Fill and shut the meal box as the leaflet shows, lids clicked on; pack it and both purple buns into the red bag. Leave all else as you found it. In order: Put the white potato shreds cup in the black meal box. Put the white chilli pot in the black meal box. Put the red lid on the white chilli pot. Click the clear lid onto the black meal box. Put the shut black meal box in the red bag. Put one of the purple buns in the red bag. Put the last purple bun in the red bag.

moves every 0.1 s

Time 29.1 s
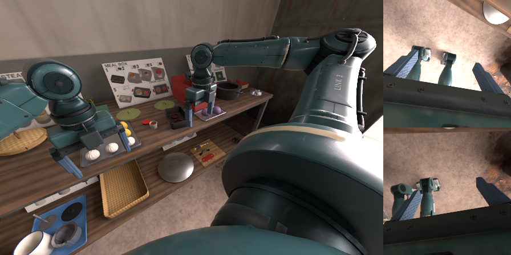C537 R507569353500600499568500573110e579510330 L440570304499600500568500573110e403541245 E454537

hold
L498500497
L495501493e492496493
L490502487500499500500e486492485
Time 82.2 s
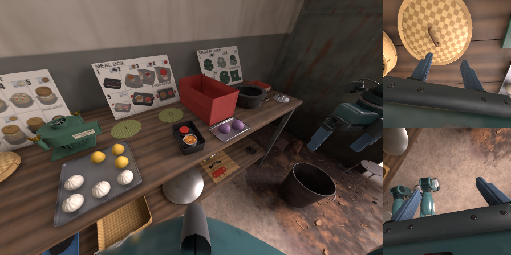C540 R597568308499600500600501499110e629509240 L322584303499600500596501529056e366538243 E501540

B483522529
B480526535
B477529540
B475532543
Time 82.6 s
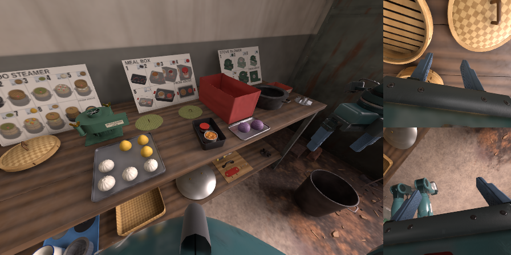C540 R597568308500600500600500499110e629509240 L322584303500600500596500530056e366538243 E501540

B473534545
B473534546
B474533545
B475531543
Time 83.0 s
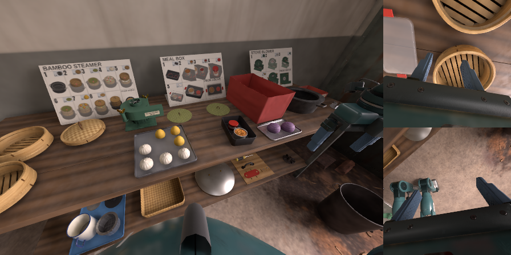C540 R597568308500600500600500499110e629509241 L322584303500600500596500530056e366538243 E501540

B477529539
B480526535
B483522529
B487516522
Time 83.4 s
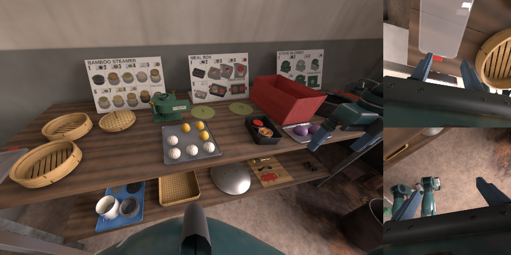C540 R597568308500600500600500499110e629509241 L322584304500600500596500529056e366538243 E501540

B491511515
B496506508
hold
hold
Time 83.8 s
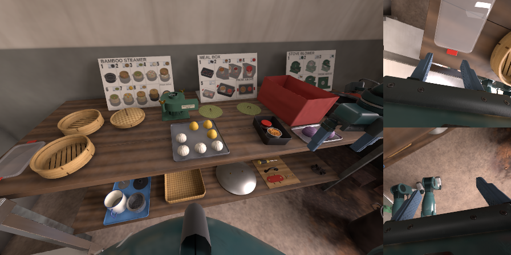C540 R597568308500600500600500499110e629509241 L322584304500600500596500529056e366538243 E501540

hold
L500500500
hold
hold
E502499
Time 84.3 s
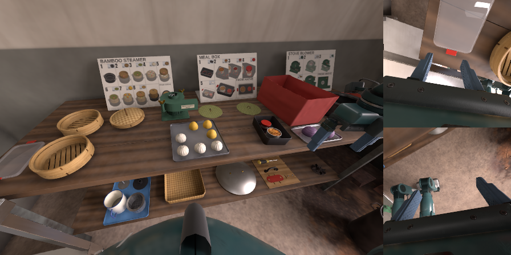C540 R597568308500600500600500499110e629509240 L322584304500600500596500529056e366538243 E501540

E518497
E546493
E580487
E610482
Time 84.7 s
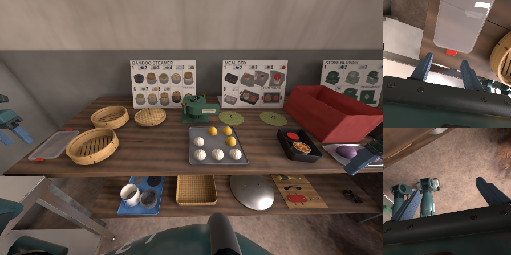C538 R612569284500600500597500477110e629510211 L344585341500600500600500507056e373539272 E514538

E632479
E642478
E640478
E624480
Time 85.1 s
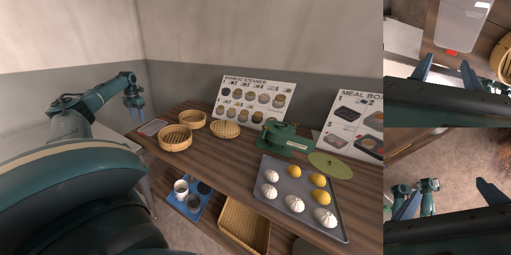C532 R625571210499600500567500426110e597512140 L436587409500600500586500449056e421541336 E549533

E598484
E563490
hold
hold
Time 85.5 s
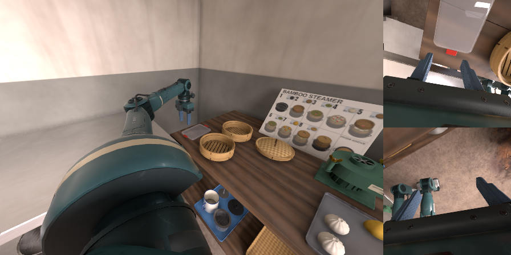C530 R616572177500600500545500411110e570513117 L488588419500600500569500428056e454542353 E564530

hold
hold
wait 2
L498501487493501507488
L496501477488503513500
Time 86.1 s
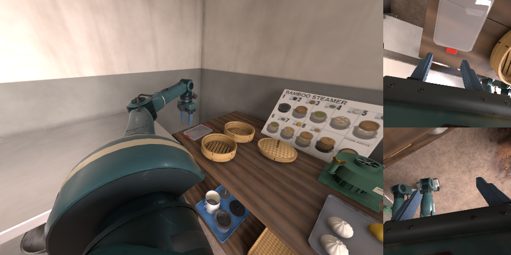C530 R615572175500600500543500410110e568513116 L490588417496600496568500427053e457543354 E565530

L498500484491502510500
L499500494
hold
hold
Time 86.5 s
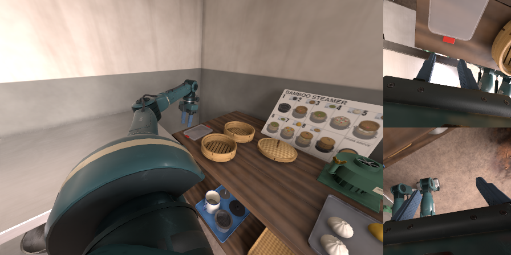C530 R615572175500600500543500410110e568513116 L489588413487598488567500426044e459543355 E565530

hold
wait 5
L501505499
L501511499500501500500
L500519500
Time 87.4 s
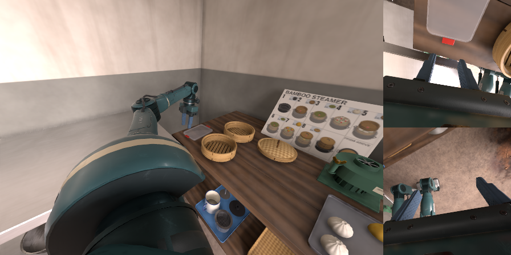C530 R615572175500600500543500410110e568513116 L489592413487598488566500425044e459544355 E565530

L500526500
L500532499
L500533499
L500528500
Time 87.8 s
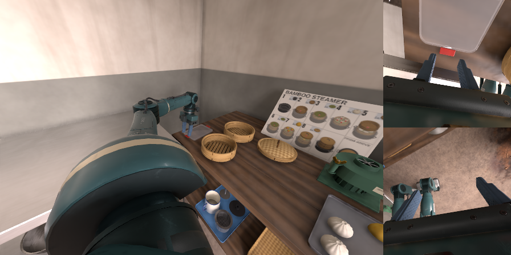C530 R615572175500600500543500410110e568513116 L489605412487598488566500425044e459545355 E565530

L500521500
L500513500
L500507500
hold
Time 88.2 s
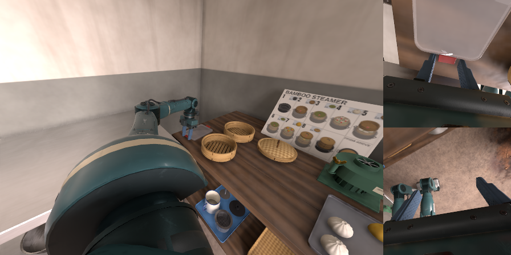C530 R615572175500600500543500410110e568513116 L490611412487598488566500425044e459547355 E565530

hold
hold
L500500500500500500478
hold
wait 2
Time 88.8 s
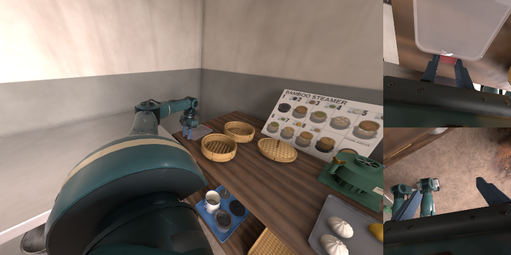C530 R615572175500600500543500410110e568513116 L490611412487598488566500425032e459547355 E565530

hold
hold
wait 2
L499494500
L499486500
